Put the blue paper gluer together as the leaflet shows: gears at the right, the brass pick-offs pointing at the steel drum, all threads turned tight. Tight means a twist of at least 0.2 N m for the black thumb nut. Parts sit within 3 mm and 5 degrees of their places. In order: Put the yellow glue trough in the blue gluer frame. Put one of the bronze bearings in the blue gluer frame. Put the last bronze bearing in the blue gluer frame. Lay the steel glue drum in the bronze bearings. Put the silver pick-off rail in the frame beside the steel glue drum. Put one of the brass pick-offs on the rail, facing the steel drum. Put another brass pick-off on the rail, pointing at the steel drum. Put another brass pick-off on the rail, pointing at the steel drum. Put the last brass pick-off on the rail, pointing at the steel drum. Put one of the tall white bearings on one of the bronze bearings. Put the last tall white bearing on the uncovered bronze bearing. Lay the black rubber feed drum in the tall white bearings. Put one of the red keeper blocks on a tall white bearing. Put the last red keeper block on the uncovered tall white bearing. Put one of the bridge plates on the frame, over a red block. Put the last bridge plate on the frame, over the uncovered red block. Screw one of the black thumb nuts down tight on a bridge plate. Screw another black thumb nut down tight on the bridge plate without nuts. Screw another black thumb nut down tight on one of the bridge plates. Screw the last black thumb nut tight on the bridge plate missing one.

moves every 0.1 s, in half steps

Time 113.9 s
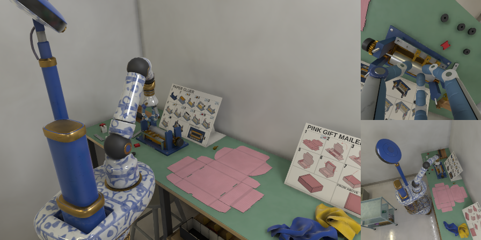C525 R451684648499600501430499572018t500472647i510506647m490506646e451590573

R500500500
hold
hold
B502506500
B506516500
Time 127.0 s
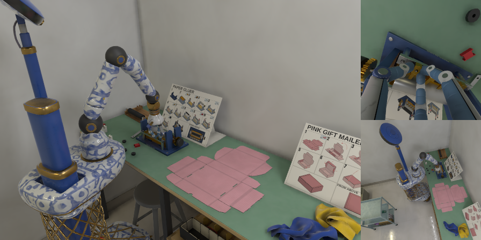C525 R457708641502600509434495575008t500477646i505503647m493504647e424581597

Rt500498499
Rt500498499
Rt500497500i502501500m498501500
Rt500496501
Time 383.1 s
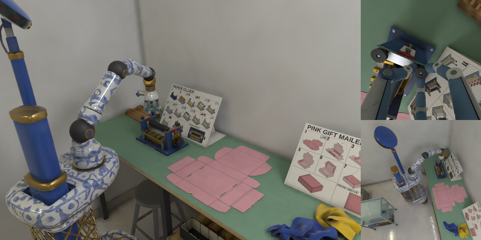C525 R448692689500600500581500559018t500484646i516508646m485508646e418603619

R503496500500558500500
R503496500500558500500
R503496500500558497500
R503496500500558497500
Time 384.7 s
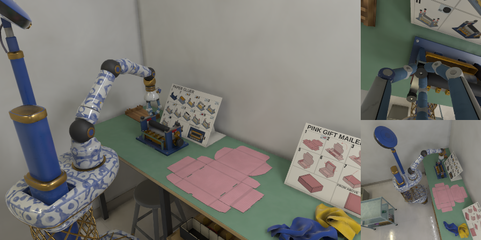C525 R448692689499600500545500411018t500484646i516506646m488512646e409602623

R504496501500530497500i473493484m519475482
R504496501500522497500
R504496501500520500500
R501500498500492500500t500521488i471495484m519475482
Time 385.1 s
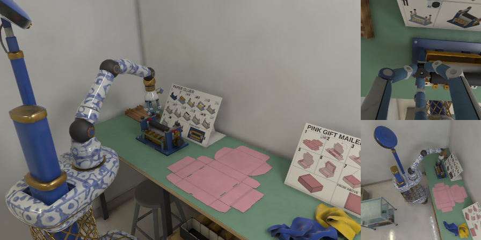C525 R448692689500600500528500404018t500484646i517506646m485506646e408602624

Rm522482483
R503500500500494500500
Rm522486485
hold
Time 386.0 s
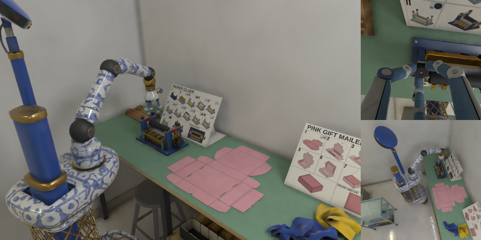C525 R448692689500600500534500406022t500482646i519507646m482506646e408602624

Rt500498499i502502500m499501499
Rt500492499i505505500m494505499
Rt500491500i504504500m494507500
Rt500494501i503504500m496506501
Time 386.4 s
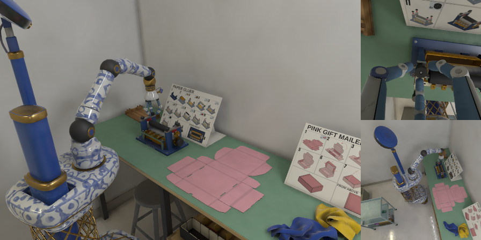C525 R448692689500600500534500406036t500474646i523512646m477511645e408602624

R500498500t500497501i502503500m497504501
R500488500t500493501i506505501m494505501
R500474497t500488500i511507500m489507500
R494458491t500486500i512507500m488508500
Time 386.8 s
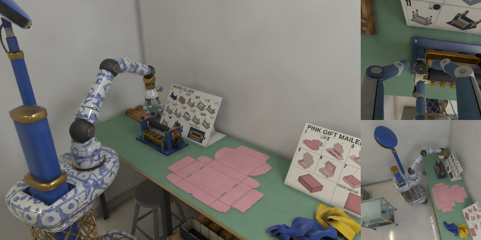C525 R448688689500600500534500406054t500464647i530517647m470517646e408601623

R490444480m491506500
R479440458i505503500
R468442438
R459446424
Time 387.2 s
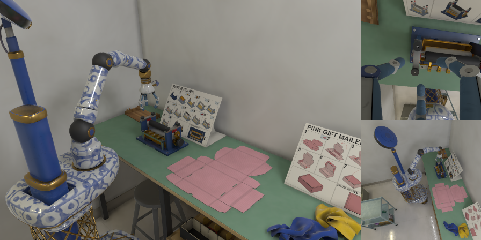C525 R443676678500600501534501406069t500457647i537521646m463521646e403591614

R453450417
R455452419
R459456424
R468466442
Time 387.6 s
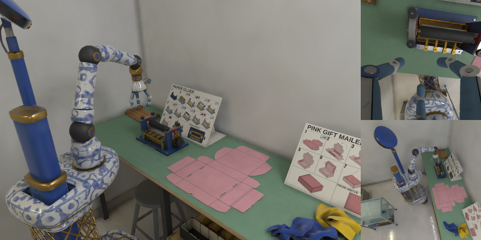C525 R433666662500600501535501406070t500457647i537521646m463521646e395579597

R479478460
R491490481
hold
hold
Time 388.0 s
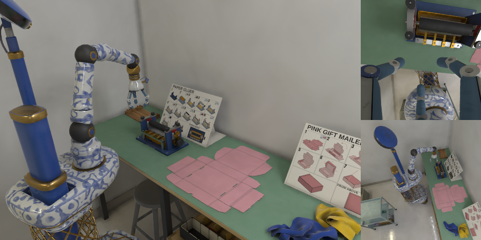C525 R432664658500600500534500406070t500457647i537521646m463521646e392577592

R500500500
hold
hold
hold
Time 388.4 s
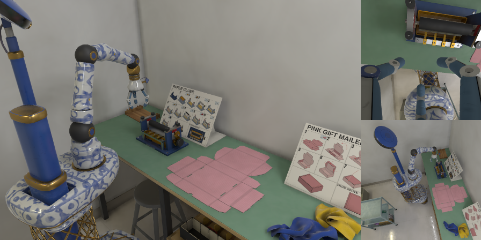C525 R431664658500600500534500406070t500457647i537521646m463521646e392577592

hold
hold
hold
hold
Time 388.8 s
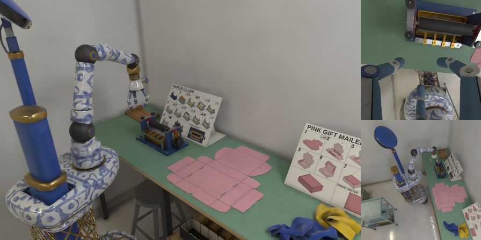C525 R432664658500600500534500406070t500457647i537521646m463521646e392577592

done
